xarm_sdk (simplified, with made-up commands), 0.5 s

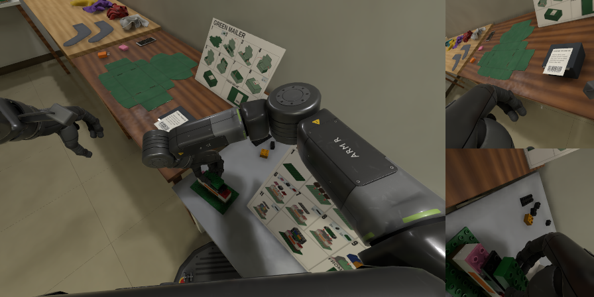R 350 9 110, -37 -31 -88, 74 -67 -8, 26, tips 17 27 124, 23 69 125, 6 67 125, -10 43 56, -22 42 51. L 378 302 280, 0 0 -100, -100 -1 0, 44, tips 15 -17 124, 24 -76 125, 6 -76 125, -10 -40 66, -22 -40 59. Base. Camera 86 -2 633, 58 -4 -81, -7 -100 1
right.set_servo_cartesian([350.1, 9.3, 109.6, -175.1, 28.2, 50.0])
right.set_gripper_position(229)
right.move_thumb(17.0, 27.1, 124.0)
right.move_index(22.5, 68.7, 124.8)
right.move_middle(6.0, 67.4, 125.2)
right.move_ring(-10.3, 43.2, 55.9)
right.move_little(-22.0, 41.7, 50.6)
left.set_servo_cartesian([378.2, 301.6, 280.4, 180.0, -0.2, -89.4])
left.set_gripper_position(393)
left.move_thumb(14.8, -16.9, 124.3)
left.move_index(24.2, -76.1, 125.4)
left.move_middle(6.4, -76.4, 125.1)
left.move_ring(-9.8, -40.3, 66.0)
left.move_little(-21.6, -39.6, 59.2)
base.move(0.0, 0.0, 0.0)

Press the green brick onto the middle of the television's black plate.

right.set_servo_cartesian([349.9, 9.1, 105.1, -175.1, 28.2, 50.1])
right.set_gripper_position(100)
right.move_thumb(17.9, 54.6, 114.1)
right.move_index(22.2, 56.3, 121.5)
right.move_middle(5.7, 51.8, 118.6)
right.move_ring(-10.4, 43.5, 55.8)
right.move_little(-21.4, 41.1, 51.0)
left.set_servo_cartesian([378.1, 301.5, 280.4, 180.0, -0.2, -89.4])
left.set_gripper_position(395)
left.move_thumb(14.7, -17.0, 124.3)
left.move_index(24.2, -76.2, 125.4)
left.move_middle(6.3, -77.0, 125.0)
left.move_ring(-9.8, -40.2, 65.6)
left.move_little(-21.3, -39.5, 58.6)
base.move(-0.1, 0.0, 0.0)
